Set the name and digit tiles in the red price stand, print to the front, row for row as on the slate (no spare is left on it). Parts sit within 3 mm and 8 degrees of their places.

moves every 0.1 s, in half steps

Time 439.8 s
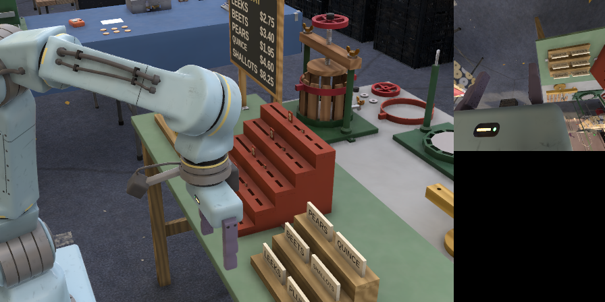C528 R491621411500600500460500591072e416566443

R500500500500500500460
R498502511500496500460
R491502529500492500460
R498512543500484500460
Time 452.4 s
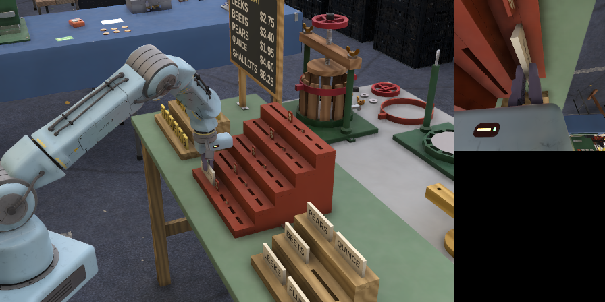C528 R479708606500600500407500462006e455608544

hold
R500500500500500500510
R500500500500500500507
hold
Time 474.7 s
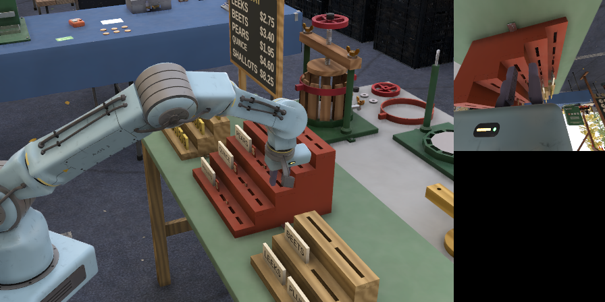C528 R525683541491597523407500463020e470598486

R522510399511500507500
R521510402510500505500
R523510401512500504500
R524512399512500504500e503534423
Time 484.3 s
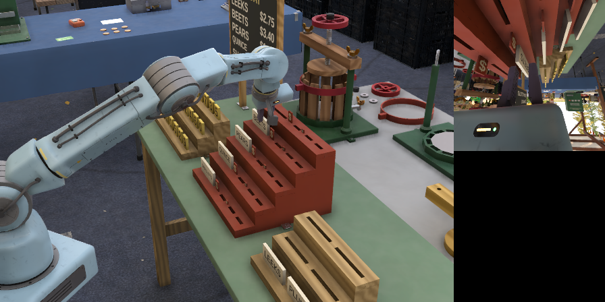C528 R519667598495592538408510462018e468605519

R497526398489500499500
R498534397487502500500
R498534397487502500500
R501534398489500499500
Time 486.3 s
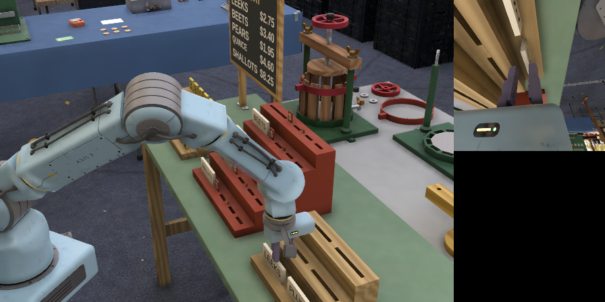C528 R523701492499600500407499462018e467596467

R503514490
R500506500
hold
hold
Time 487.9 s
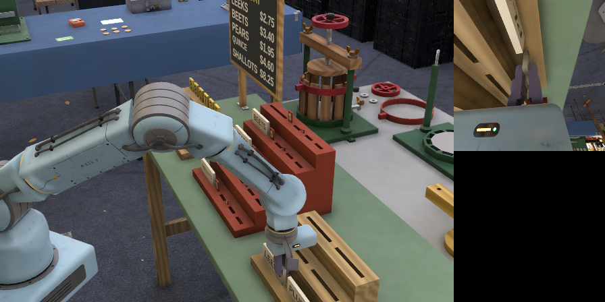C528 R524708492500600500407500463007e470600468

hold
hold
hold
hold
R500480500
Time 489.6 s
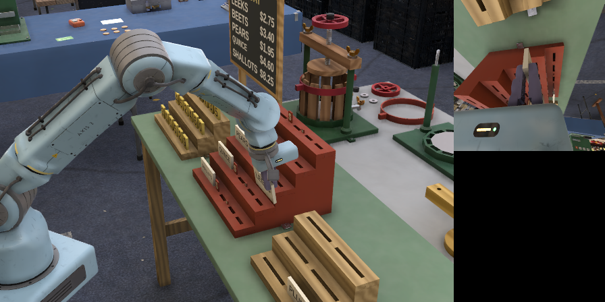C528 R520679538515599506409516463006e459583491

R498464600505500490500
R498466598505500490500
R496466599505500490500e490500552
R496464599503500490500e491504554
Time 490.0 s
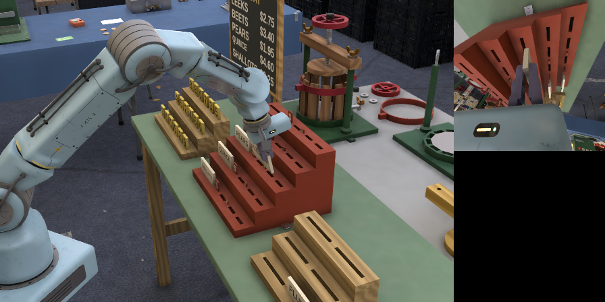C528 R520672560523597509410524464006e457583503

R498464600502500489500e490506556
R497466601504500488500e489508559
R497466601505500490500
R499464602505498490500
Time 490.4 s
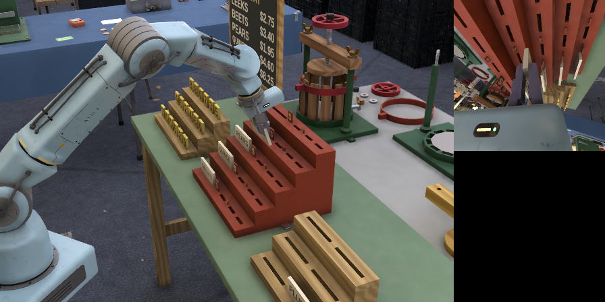C528 R519664582530595512412532465006e455585516

R500464599505500490500
R507468599505500490500
R517474598504500488500
R530484587503500490500
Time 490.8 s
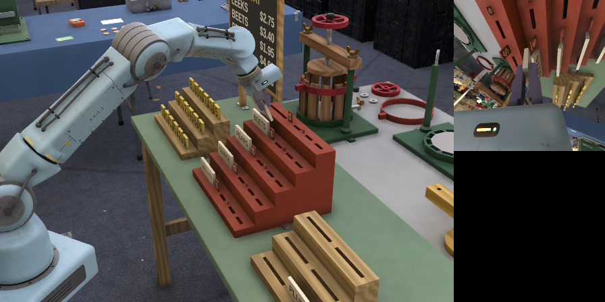C528 R521658603537592515415540466006e453591531

R541492575504500492500
R544504561504500492500
R542520543
R532524525502500495500
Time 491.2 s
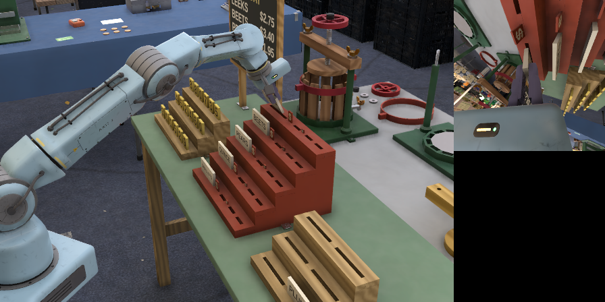C528 R530660615541590516417544466006e455608544

R518520511501500497500
R505510502
R500504500
hold
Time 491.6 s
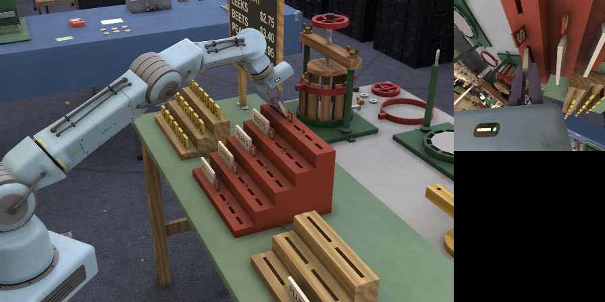C528 R531662616542589516417545466006e456613546

hold
hold
R500504500
R500508500
R500508500499500498500
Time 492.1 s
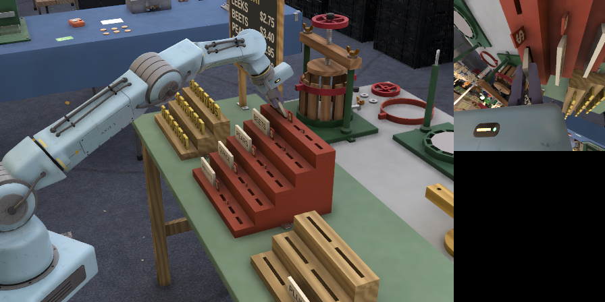C528 R531663616542589516417545466006e456613546

R500508500
R500508500
R501510502
hold
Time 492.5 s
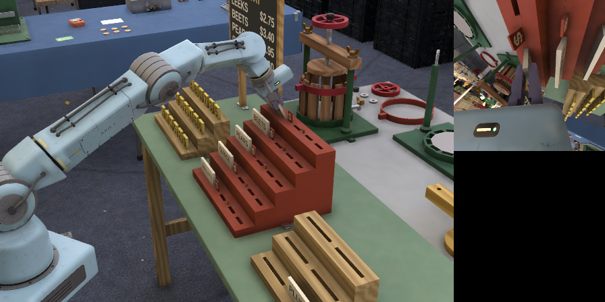C528 R532665616542589516417545467006e456613546

R500504500
hold
hold
R500502500501500502510
R500502500501500502508
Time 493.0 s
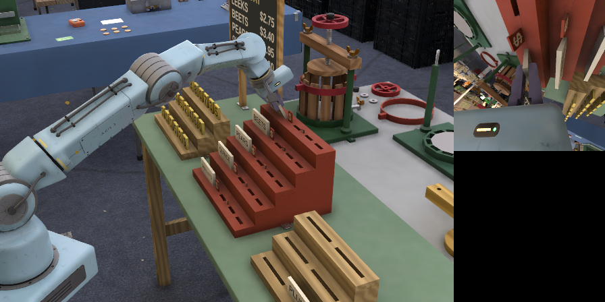C528 R532665616542589517417545467007e457613546

hold
hold
R502498499499500498516
R507500502501500496500
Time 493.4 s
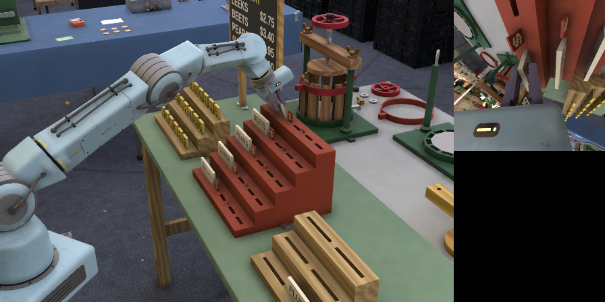C528 R532665616542589516417545467015e457613546

R510500505502500493500
R513500506504500492500
R510498505504500492500
hold
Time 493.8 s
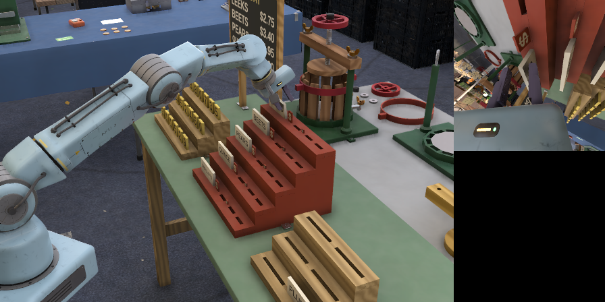C528 R534665617546587518420550467030e457614546

hold
hold
hold
hold
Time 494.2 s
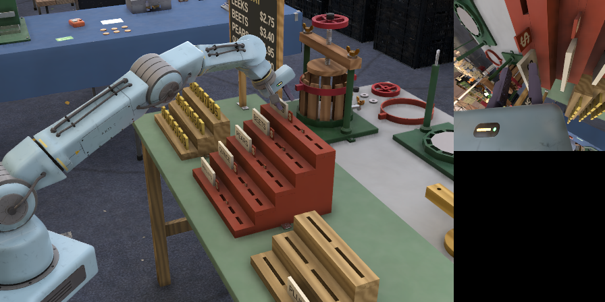C528 R534665617547586518420551468030e457614546

hold
hold
hold
R497490499
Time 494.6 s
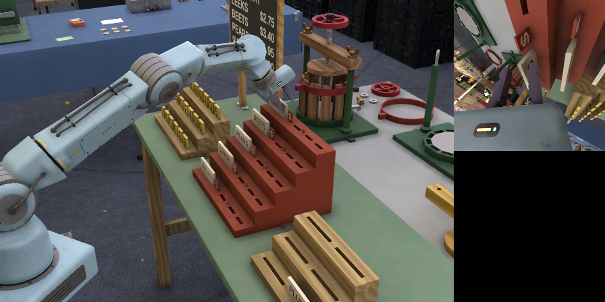C528 R534665617547586518420551468030e457613546

R493478498
R478462503497496497500
R462458513491490492500
R445470523485484486500
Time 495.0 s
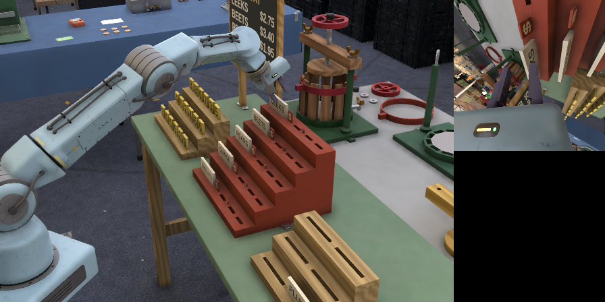C528 R530658618549585518423552463030e453607546

R438490530481480481509
R441500531480478479500e461464516
R447502525480476479500
R450504521478476480500
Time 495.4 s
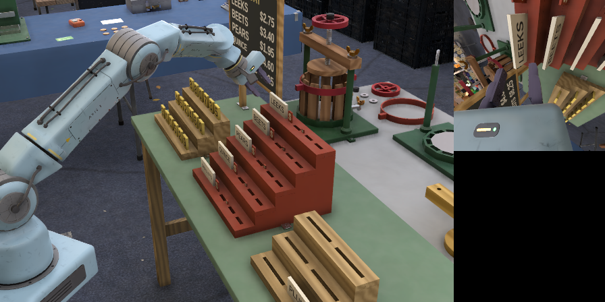C528 R517657624559580515439556444039e444598548

R449504524478478480500
R450502526478478480500
R450502521478478480500
R450500521481478481500
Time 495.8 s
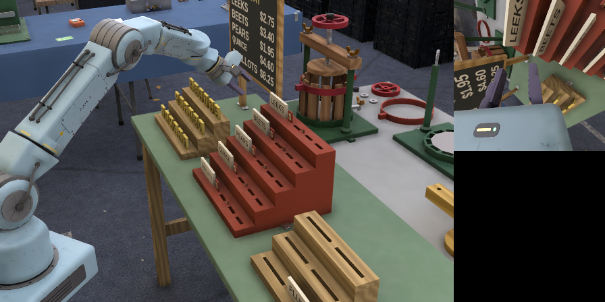C528 R507658628567573513456554428039e435594553

R451502523481476481500
R449502524478476480500
R449502524478478480500
R450502526480478479500
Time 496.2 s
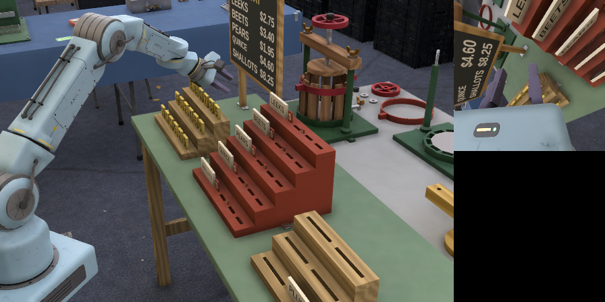C528 R494658634576563516481545413039e425591558

R452504525480478479500
R449504524478478480500
R447504525478476480500
R450504526480476479500e465500514
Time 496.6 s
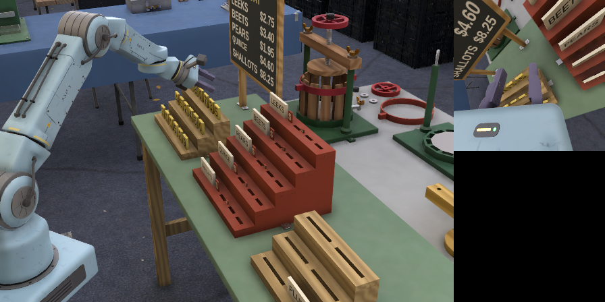C528 R483659639582554521503532405039e415591562

R450504526480478479500
R450508526478478480500
R448510528478476480500
R452516527480478479500
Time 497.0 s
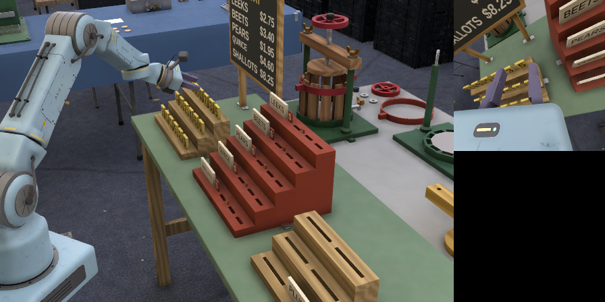C528 R472660645585545528524515404039e407592566

R457520528481478481500
R466524524485484486500
R479524518490490491500
R491516510494494496500
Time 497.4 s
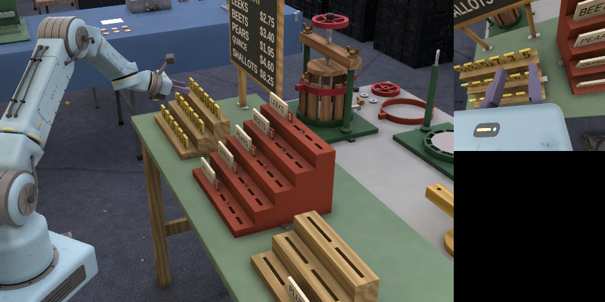C528 R465665650586539534536501407039e402596570

hold
hold
hold
R500502500
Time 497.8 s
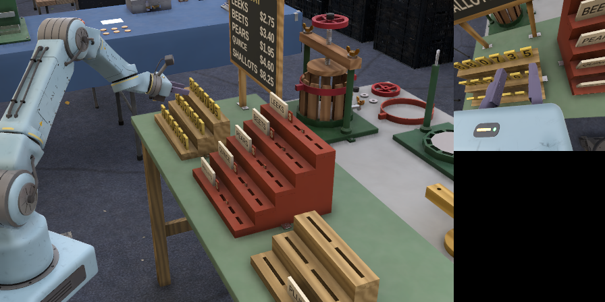C528 R464666650586539534537500407039e401596570

R500508500e502508499
R500520500e502520499
R500532500e502532499
R500542500e501542502
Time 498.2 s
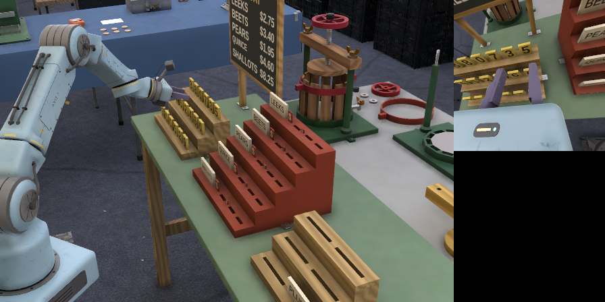C528 R464670650586539534537500407039e402600570

R500554500e499550504
R500552500e499548504
R500544500e501542502
R500536500e500538500
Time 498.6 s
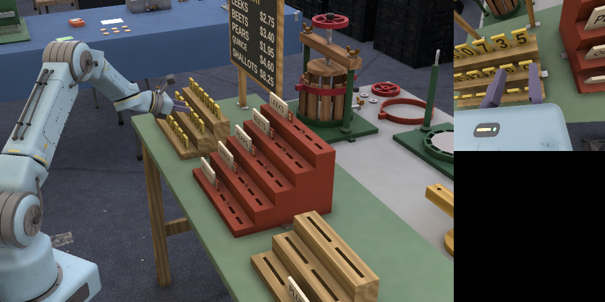C528 R464681650586539534537500407039e402610571

R500538500e500540500
R500542500e500542500
R500542500e500542500
R500540500e500542500
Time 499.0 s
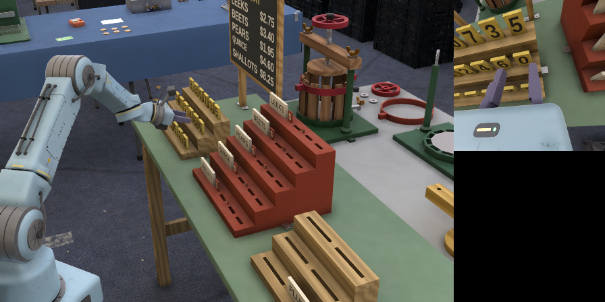C528 R464691650586539534537500407039e402619571

R500538500e500540500
R500540500e500540500
R500538500e502538499
R500528500e501534496
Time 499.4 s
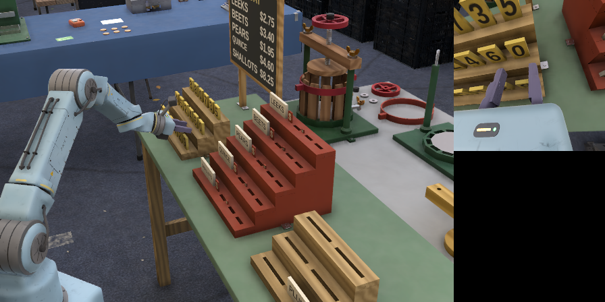C528 R464699650586539534537500407039e402628571

R500514500e499522496
R500504500e499508498
hold
hold
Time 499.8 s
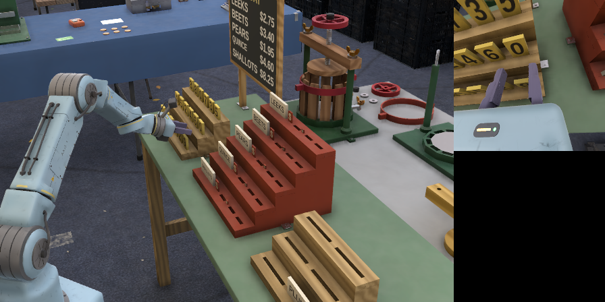C528 R464700650586539534537500407039e402630570

hold
hold
R499514498501500497500
R499526498
R498534501
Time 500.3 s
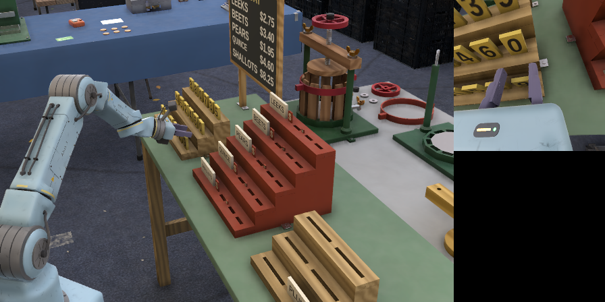C528 R464703650586538535537500407039e401632571

R498532501
R497528503499498498500
R497524503
R499514503500500500500
